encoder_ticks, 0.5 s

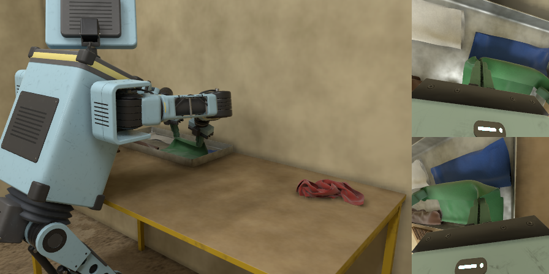R joints 115 20 -102 77 89 -52 -126, 631 -36 873, 26 34 -90, 10 -94 -33, 2. L joints 113 25 -95 75 73 -70 -126, 665 145 882, 34 -1 -94, 0 -100 1, 3. Torso joints 408. Base. Camera -667 -1180 1366, 74 63 -26, 65 -76 1
3358,2279,888,2921,3066,1455,619,2,3330,2328,971,2899,2875,1247,614,3,408,0,0,2048

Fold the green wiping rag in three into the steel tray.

3363,2280,890,2924,3066,1448,623,0,3362,2323,969,2893,2901,1229,607,0,409,0,0,2048
